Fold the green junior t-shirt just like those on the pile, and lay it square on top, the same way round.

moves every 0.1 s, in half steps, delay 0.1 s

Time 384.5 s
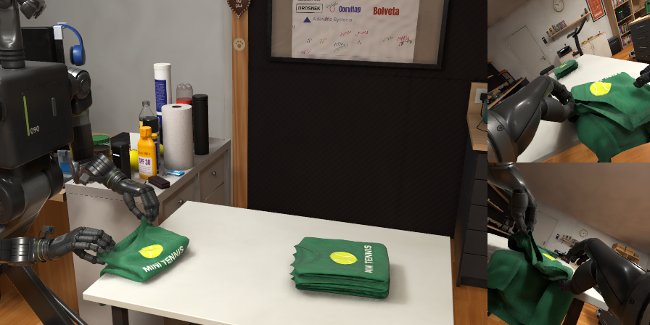C518 R406669579588548500547413484047t515516625i521578625m504578625r487578622l472579609e293640540 L429661610536586464418547532000t518452621i522441626m505446624r487449622l473447610e360654704

R505490502t501507499i499496500m500497500r500495500l500496500
R505494502t500501500i499500500m500499500r500499500l500498500
R507496501t500504499i500498500m500498500r500497500l500497500
R509498500t500499500m500498500r500501500l500501500
R511498500t500503500m500499500r500497500l500498500
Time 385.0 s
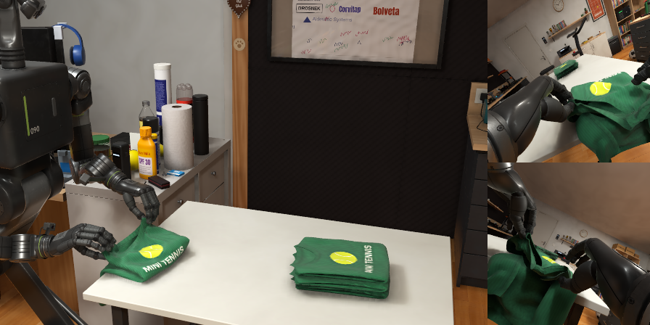C518 R407667579588548501547413484038t515522624i521575625m504575625r487572622l472574609e293640540 L429661610536586464418547532000t518452621i522441626m505446624r487449622l473447610e360654704

R511498500t500499500i500499500m500498500r500501500l500501500
R511498500t500502500i500498500m500499500r500497500l500497500
R511500500t500507499i500496500m500498500r500497500l500497500
R511500500t499500500i501500500m500499500r500499500l501499500
R508500499t500504500i500498500m500498500r500498500l501497500
